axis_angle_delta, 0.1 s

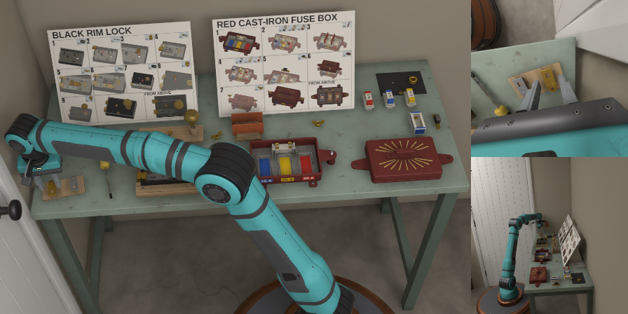R 85 823 40, 1 -1 -100, -44 90 -1, 36. Camera -770 -70 1521, 58 22 -78, 31 -95 -4

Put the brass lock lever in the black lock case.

position: 0.0 -0.1 -1.2; rotation: 0.95 -0.29 -0.13 0.1
